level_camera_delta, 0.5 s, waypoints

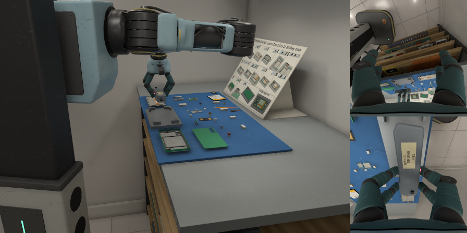R -65 292 1107, -3 98 17, -98 0 -18, 32, tips 19 -24 130, 19 24 131, -19 26 131, -19 -25 130. L -487 214 1201, 25 97 -4, 17 0 99, 112, tips 19 66 131, 19 -66 131, -19 -66 131, -19 66 131. Base. Camera 401, 0 33 94, 100 1 0

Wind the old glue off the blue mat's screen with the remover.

R501499498500500500485t500519494i500468485m500469487r500531486 L501499498 B512507479
